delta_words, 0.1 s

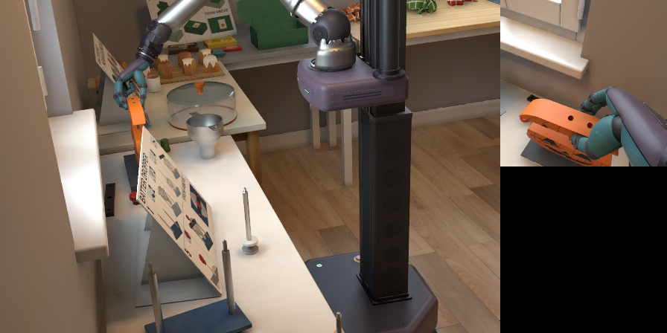R -399 679 1966, 11 91 -40, -97 0 -26, 30, tips 15 24 124, 24 69 125, 6 69 125, -10 42 56, -22 42 51. Base. Camera 1668, -3 42 91, 100 8 0

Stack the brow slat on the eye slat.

R left 26 down 1 away 21 tipaway 0 close 15t503533488i498482495m499483493r500500500l500500500 B500500500
